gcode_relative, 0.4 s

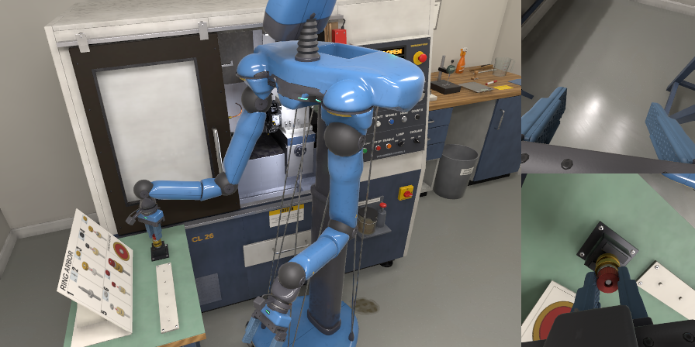R 521 -356 99, 0 1 -100, -47 88 0, 25. L 495 325 126, 68 15 -72, -1 -98 -21, 94. Base. Camera 821 856 1068, -49 -70 -52, -81 59 -5

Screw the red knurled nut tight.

T1 G91 G1 X-0.4 Y0.0 Z-0.4 A0.0 B0.1 C-30.2 S40.3
